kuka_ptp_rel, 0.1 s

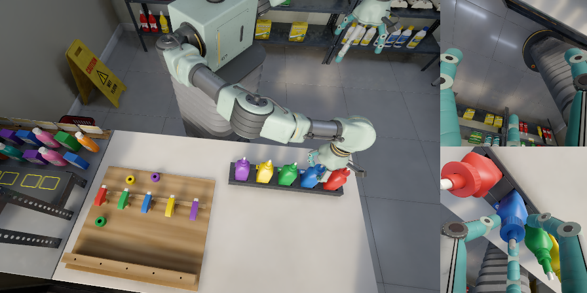R joints 98 12 -109 60 -103 94 -40, 624 -91 164, 1 -1 -100, -55 -84 0, 42, tips 0 -29 146, 25 15 146, -25 14 147. L joints 127 39 -98 98 -104 125 -74, 452 201 415, 0 0 -100, 0 -100 0, 142, tips 0 82 147, 71 -41 147, -71 -41 147. Torso joints 455. Base. Camera 581 -548 879, -34 34 -88, 72 69 -1

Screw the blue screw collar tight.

R: PTP_REL {A1 0.26, A2 0.01, A3 -0.53, A4 0.25, A5 0.56, A6 -0.53, A7 -11.62}
